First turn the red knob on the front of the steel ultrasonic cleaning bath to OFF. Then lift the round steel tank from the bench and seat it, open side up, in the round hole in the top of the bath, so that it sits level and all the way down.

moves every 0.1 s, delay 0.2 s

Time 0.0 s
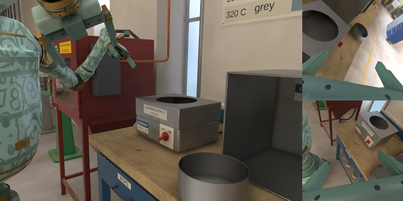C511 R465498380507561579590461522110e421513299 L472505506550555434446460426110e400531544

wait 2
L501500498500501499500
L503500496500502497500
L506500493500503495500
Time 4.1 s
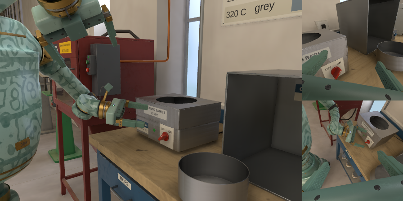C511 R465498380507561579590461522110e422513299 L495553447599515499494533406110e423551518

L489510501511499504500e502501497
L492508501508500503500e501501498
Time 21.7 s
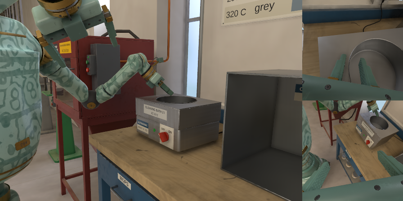C511 R465498380507561579590461522110e422513299 L522541520571568519522504403045e427550517

L464461492e505494502
L463466492500500500518e504492507
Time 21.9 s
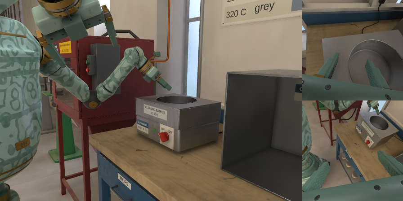C511 R465498380507561579590461522110e422513299 L517534519571568519522503403076e429549517

L470475493e499488516
L479483495e494483524
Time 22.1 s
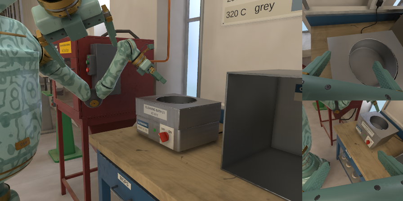C511 R465498380507561579590461522110e421513299 L510526517571567519522503403109e430548517

L489492497
L495497499
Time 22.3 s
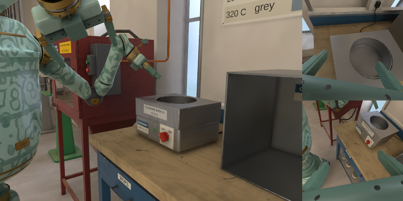C511 R465498380507561579590461522110e422513299 L504521516572567519523503403110e429546520

hold
L500500500
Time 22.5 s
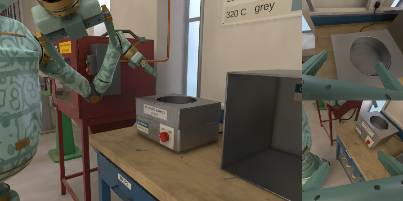C511 R465498380507561579590461522110e422513299 L502520515572567519523503403110e428543524

hold
hold
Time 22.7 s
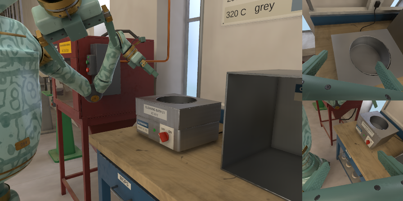C511 R465498380507561579590461522110e421513299 L502520515571568519523503403110e428542524

hold
hold
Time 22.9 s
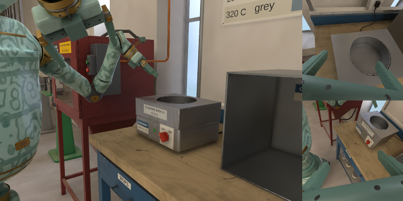C511 R465498380507561579590461522110e422513299 L502520515571568519523503403110e428542524

hold
hold
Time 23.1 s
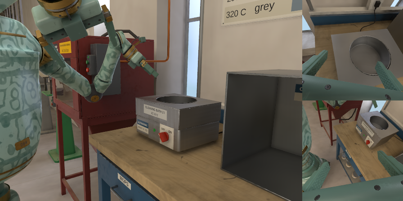C511 R465498380507561579590461522110e422513299 L502520515571568519523503403110e428542524

hold
hold
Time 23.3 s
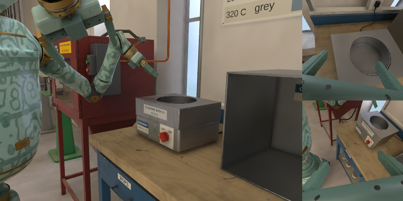C511 R465498380507561579590461522110e422513299 L502520515571568519523503403110e428542524

done
